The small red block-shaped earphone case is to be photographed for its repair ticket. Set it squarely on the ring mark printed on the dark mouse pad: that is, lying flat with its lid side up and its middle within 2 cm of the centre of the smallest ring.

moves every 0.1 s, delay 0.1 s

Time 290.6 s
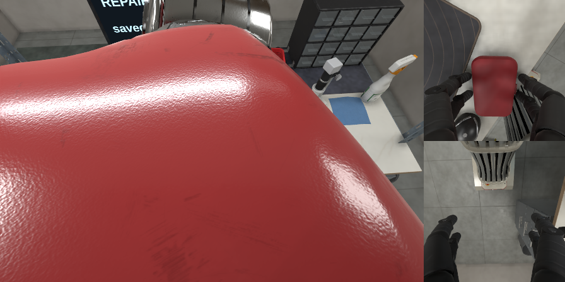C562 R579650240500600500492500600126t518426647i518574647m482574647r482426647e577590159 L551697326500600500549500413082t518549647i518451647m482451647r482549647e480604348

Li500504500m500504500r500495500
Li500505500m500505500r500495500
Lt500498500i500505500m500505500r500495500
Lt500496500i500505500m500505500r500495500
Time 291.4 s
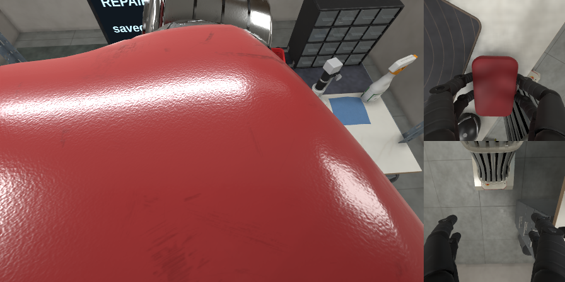C562 R579650240500600500492500600126t518426647i518574647m482574647r482426647e577590159 L551697326500600500549500413064t518540647i518460647m482460647r482540647e480604348

Lt500493499i500512498m500512498r500488498
Lt500489498i500520497m500520497r500482497
L500494501
L499488502t500488498i500517497m500517497e499493508
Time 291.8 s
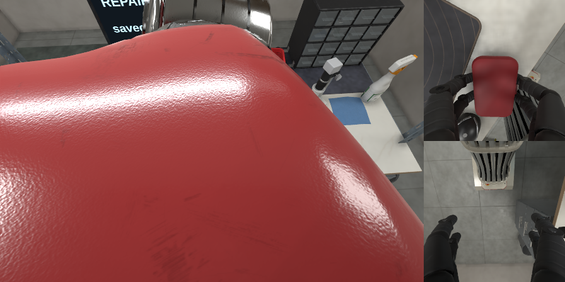C562 R579650240500600500492500600126t518426647i518574647m482574647r482426647e577590159 L551697326500600500549500413061t518539646i518462646m482462646r482539646e480604348

L497482510r500482497
L495479519
L493480531
L490483541
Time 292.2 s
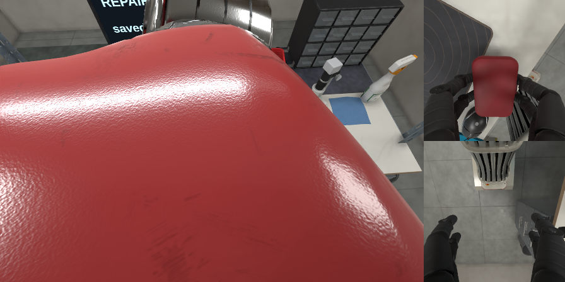C562 R579650240500600500492500600126t518426647i518574647m482574647r482426647e577590159 L550690332500600500549500413061t518539646i518462646m482462646r482539646e479599353

L489488547
L488493550e495471522
L489498548e497475518
L490500546500499500500e498480513
